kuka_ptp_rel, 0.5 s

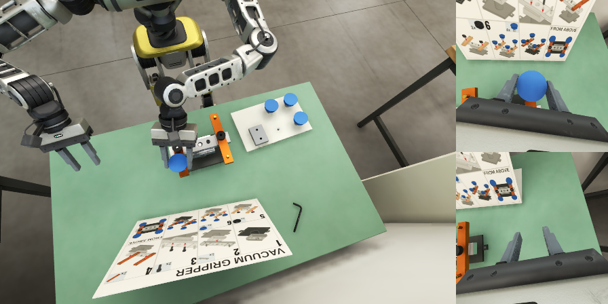R joints 62 72 -56 118 -117 74 42, 491 -318 187, 58 2 -82, 4 -100 0, 43. L joints 80 6 -78 81 -132 77 55, 566 -74 179, 58 -20 -79, -34 -94 -1, 55. Torso joints 415. Base. Camera 758 -6 762, -30 13 -94, 30 95 4

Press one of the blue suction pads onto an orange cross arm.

L: PTP_REL {A1 -0.69, A2 -0.03, A3 -0.50, A4 -0.13, A5 -0.65, A6 -0.64, A7 0.28}
L: GRIP(44.7)
